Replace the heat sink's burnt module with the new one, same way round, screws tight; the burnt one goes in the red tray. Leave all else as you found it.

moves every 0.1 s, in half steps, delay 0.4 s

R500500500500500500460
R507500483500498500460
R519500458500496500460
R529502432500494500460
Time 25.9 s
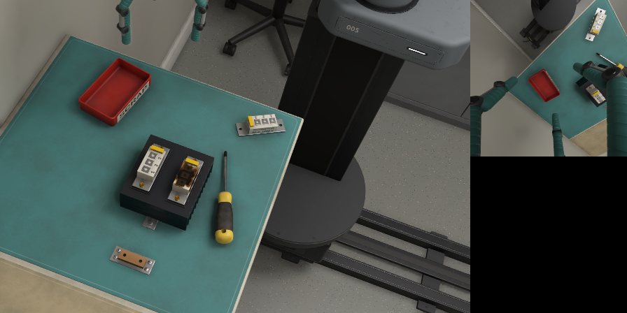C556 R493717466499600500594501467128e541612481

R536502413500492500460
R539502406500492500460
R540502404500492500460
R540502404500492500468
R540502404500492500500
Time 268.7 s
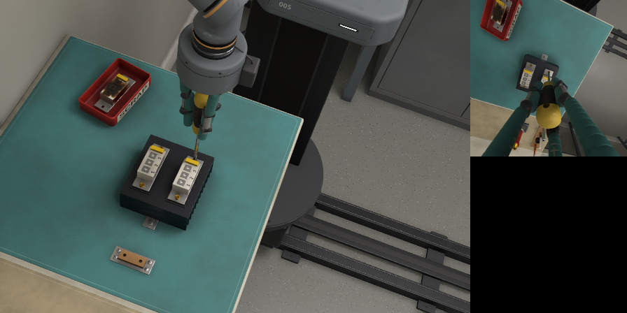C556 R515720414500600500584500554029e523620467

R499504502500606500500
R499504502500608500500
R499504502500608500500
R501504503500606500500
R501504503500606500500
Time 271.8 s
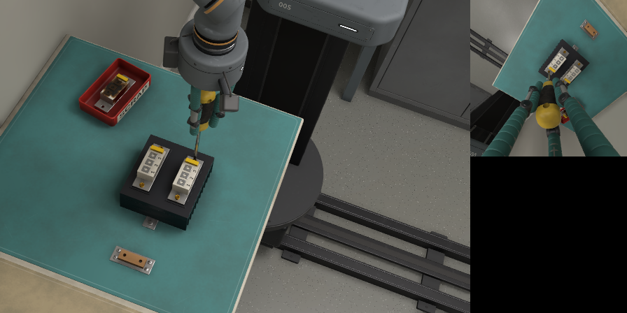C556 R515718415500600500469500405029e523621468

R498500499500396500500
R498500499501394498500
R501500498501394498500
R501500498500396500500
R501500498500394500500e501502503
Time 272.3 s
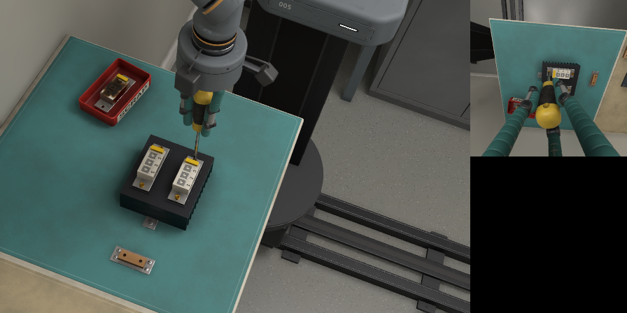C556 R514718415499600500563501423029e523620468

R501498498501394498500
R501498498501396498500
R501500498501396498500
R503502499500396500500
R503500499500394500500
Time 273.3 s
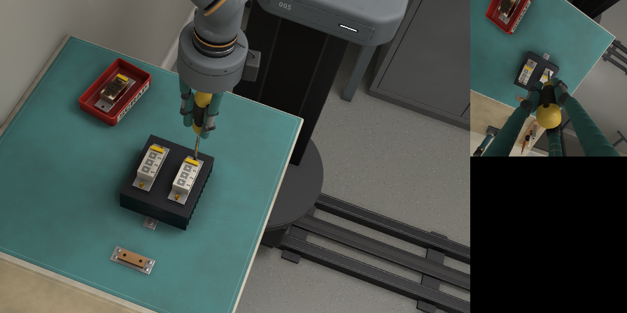C556 R515718414500600500543500590029e523619467

R498508499500538500500
R498504499500578500500
R498504499500596500500
R498504499500600500500
R498504499500600500500
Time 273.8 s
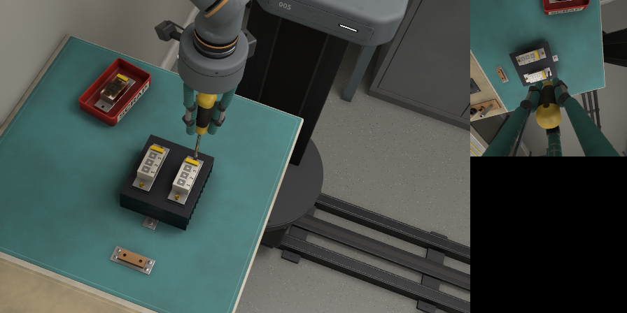C556 R515720414500600500493500600029e523620467

R497504501499598502500
R499504502499598502500
R497504501500600500500
R497504501500600500500e497508501
R499504502502600501500
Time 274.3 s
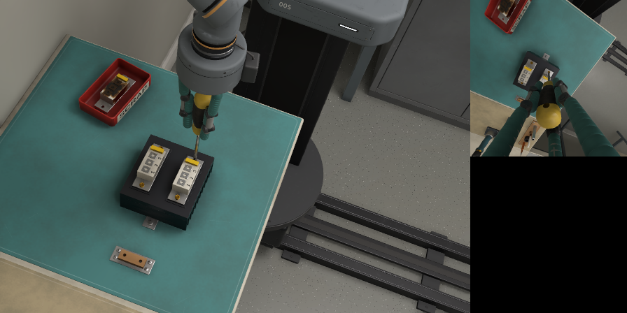C556 R515720414500600500574500567029e523620467

R499504502499600502500
R499504502499600502500
R499504502502600501500
R499504502502600501500
R501504503499600502500
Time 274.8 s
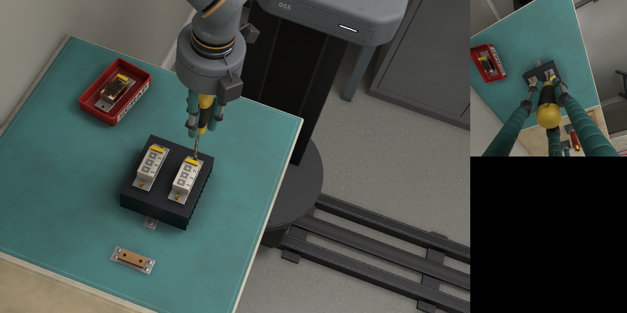C556 R514720415500600500598500481029e523621467

R501504503499598502500e500508506
R502504501502598501500
R499504502500594500500
R499504502500560500500
hold
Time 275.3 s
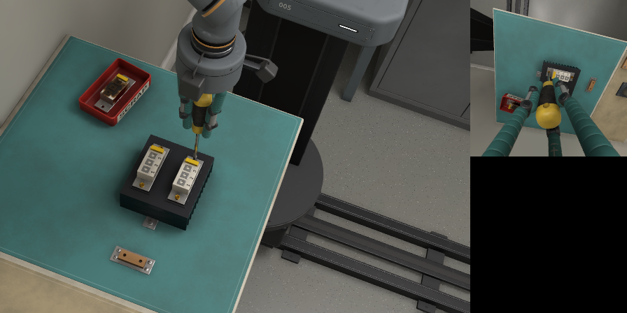C556 R515720415500600500543500410029e523621468

R500504500
hold
R500504500502508501500
R500504500500536500500
R502504501500564500500
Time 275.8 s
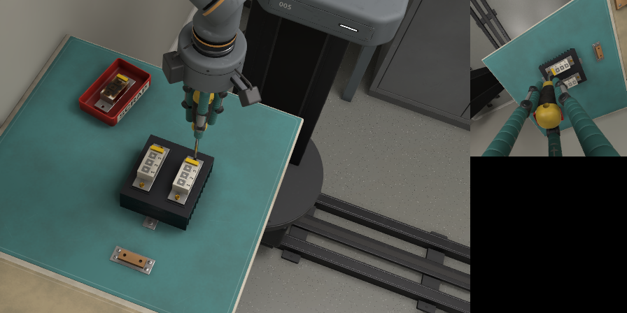C556 R515720415500600500491500400029e522621468

R502504501500578500500
R502504501502576501500
R500504500502550501500
hold
hold
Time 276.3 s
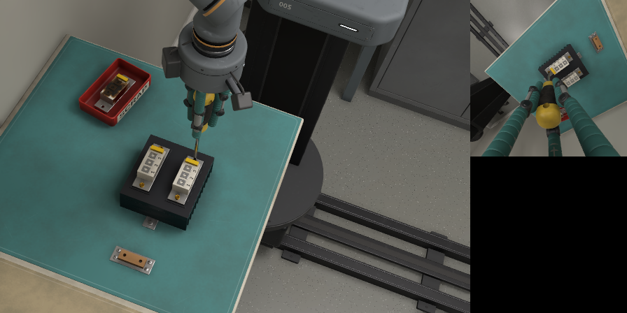C556 R515720415500600500461500408029e523621468

hold
R499500502500500500500
R499496502500494500500
R500486500
R500476500500492500500
R500472500500466500500
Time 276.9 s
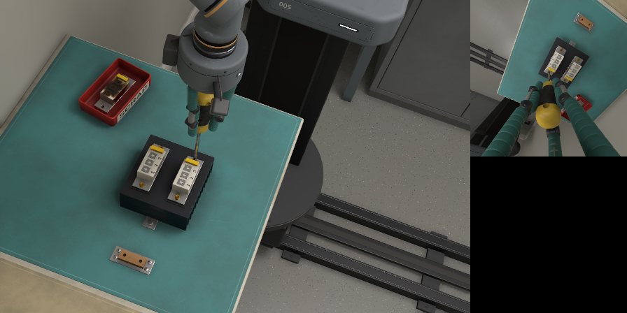C556 R515720415500600500438500421029e523621468

R500474500500438500500
R499478497503420499500
R498480495503410499500
R496486488500406500500
R495490485500406500500
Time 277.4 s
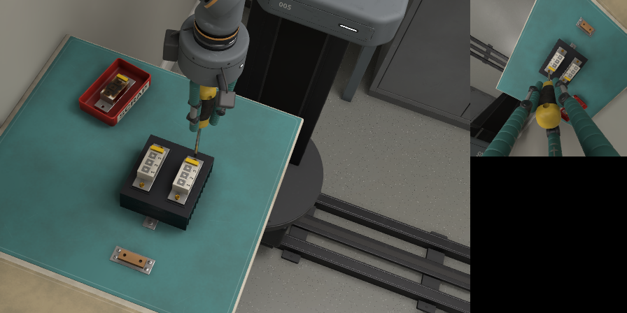C556 R515715416500600500455500411029e523619470

R496494483501406498500
R495498481501406498500
R493500480498406499500e495512485
R493500480498406499500
R494500483498406499500
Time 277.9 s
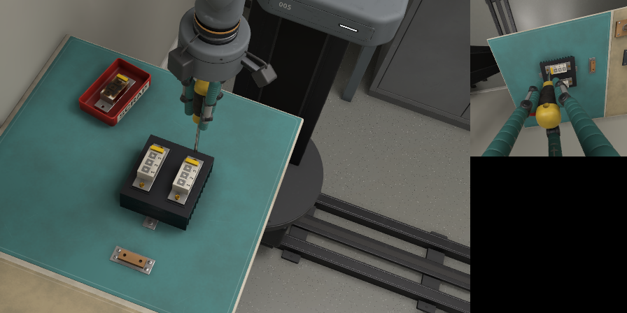C556 R514710413500600501539501408029e523619467

R495500481500406500500
R495500481500406500500
R493500480500406500500
R493500480500406500500
R495500481500406500500
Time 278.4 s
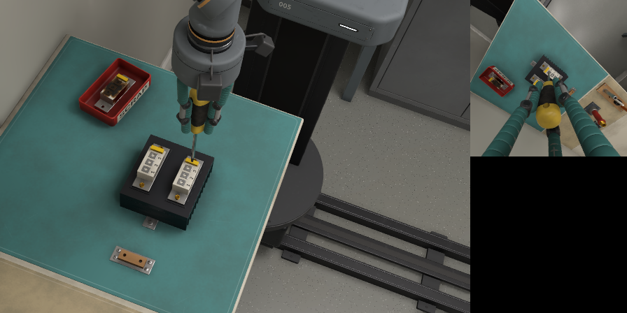C556 R512710408500600500596500473029e522621463

R493500480500406500500
R495500481500404500500
R493500480500404500500e496514483
R492500482500406500500
R494500483500406500500
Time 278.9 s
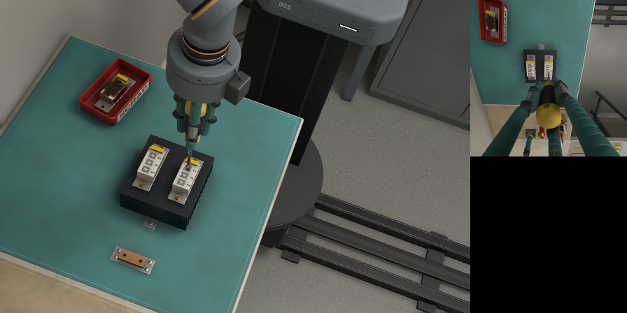C556 R511711402500600500581500558029e522623458

R495502481500406500500
R496506483500406500500
R496512488500410500500
R496522494498436499500
R499526497498464499500
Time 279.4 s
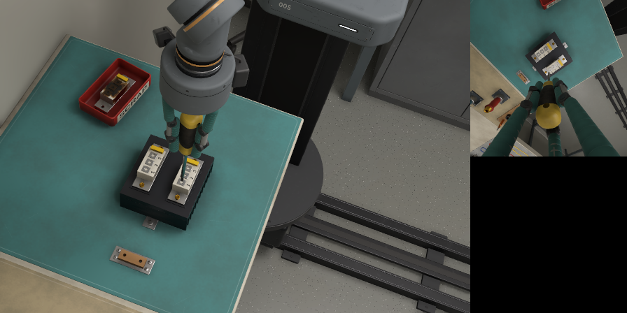C556 R509711397500600500504500600029e521625452

R501516498500484500500
R500504500
R500500500500500500500
R499500502
hold
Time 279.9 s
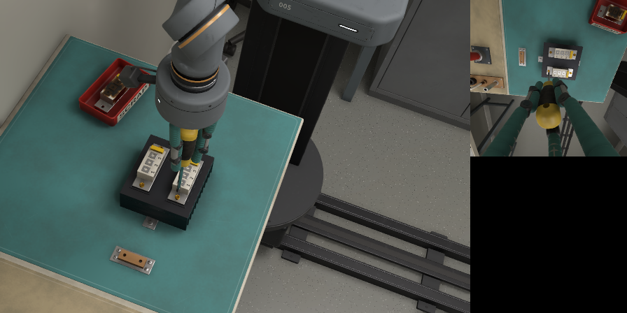C556 R508716394500600499447500585029e520627450

hold
R500504500
R500510500
R500514500
R500516500
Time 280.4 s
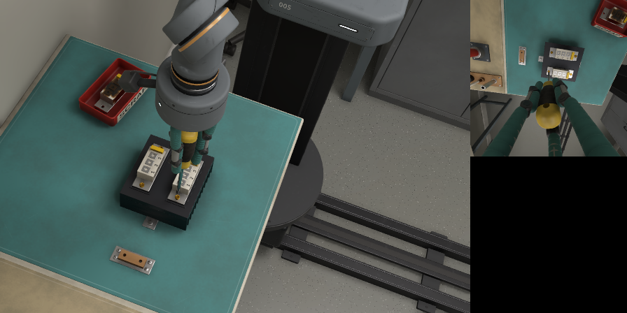C556 R508716394500600500447500585029e520627450

hold
hold
hold
R500504500502544501500
R498504499502590501500e497510501
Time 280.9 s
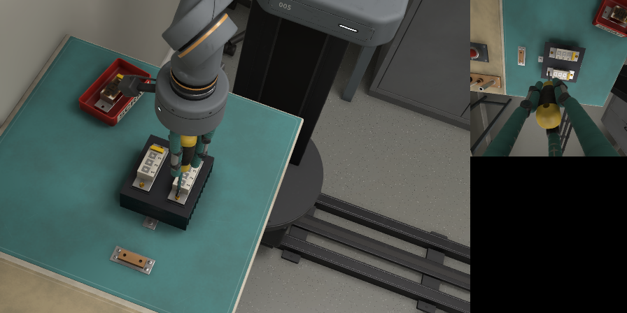C556 R508719394500600500447500585029e520628450

R498504499500608500500
R498504499500610500500
R498504499500608500500
R498504499502608501500
R497504501502608501500
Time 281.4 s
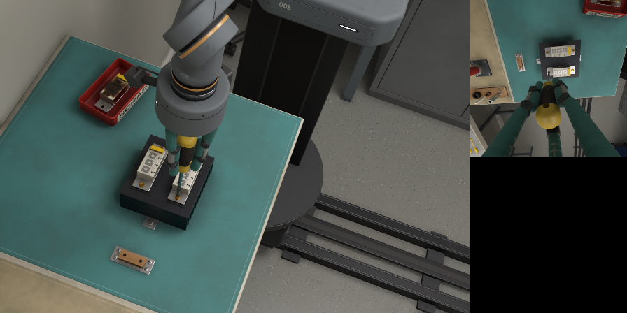C556 R508719394500600500487500599029e520629450

R497504501500610500500
R497504503500610500500
R497504501500610500500e497506503
R499504502502610501500
R499504502501602503500
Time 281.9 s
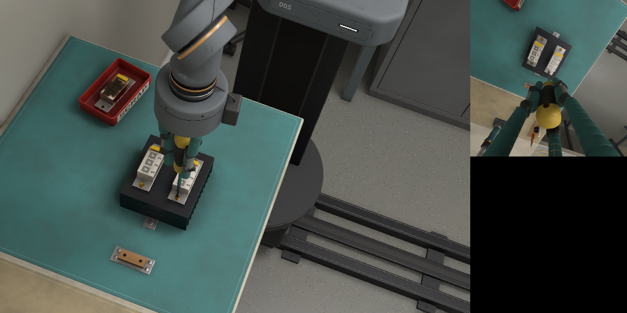C556 R508719394500600500578500562029e519629450

R499504502501564503500
R499504502500522500500
hold
hold
R500504500502546501500
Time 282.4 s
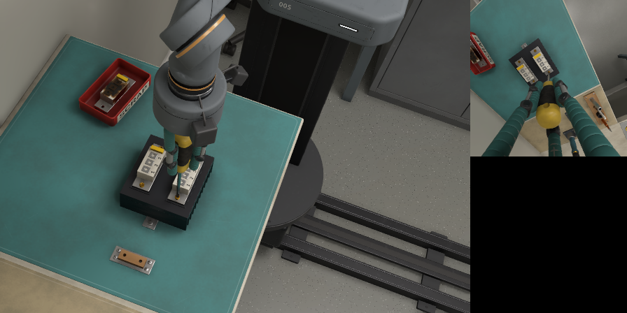C556 R508719395500600500596500471029e519629450

R500504500502592501500
R501504503502608501500e499506502
R501504503500610500500
R501504503500610500500
R502504501502610501500
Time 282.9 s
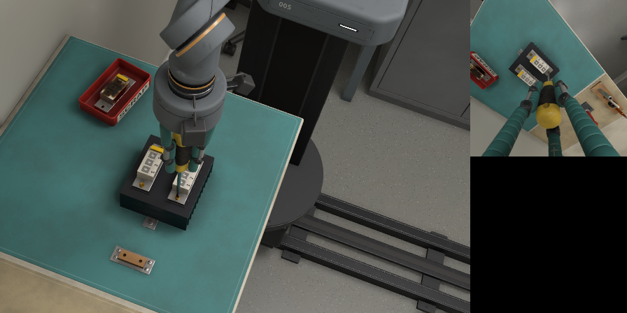C556 R507719395500600500584500446029e519629450

R502504501502610501500
R502504501502610501500e499508502
R502504501500610500500
R502504501500610500500
R502504501502610501500
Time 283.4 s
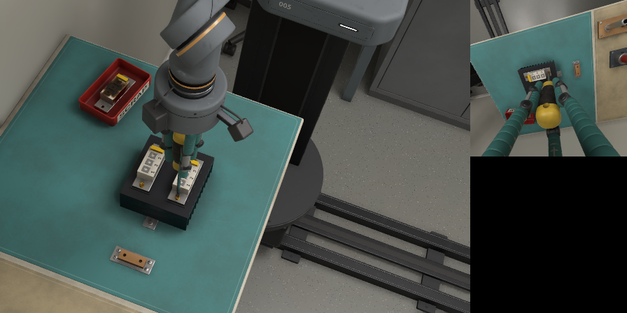C556 R508719395500600500497500400029e519629450

R501504498502610501500
R501504498502610501500
R500504500500602500500e497510501
R500504500500564500500
hold
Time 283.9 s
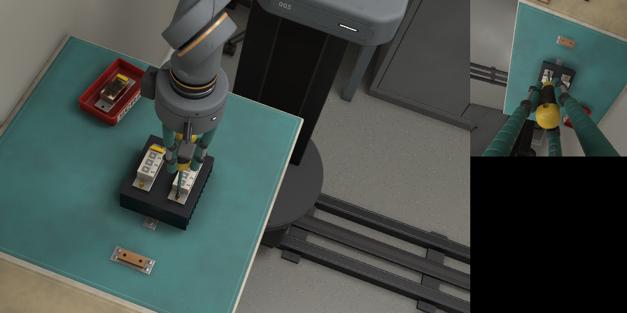C556 R508719395500600500412500452029e519630451

hold
hold
R500498500
R500492500500494500500
R499490502500456500500
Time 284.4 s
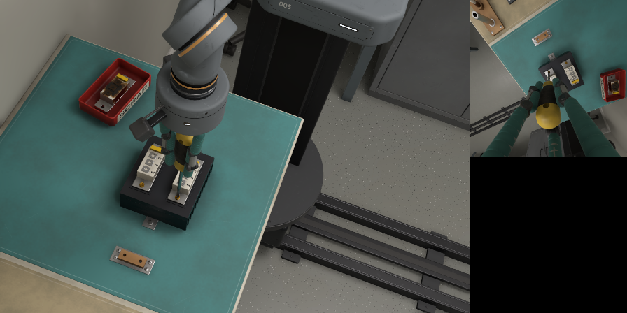C556 R508719395500600499400500509029e519631451

R499494502500416500500
R499498502501398498500
R500500500501396498500
R498500499500396500500
R497500501500394500500
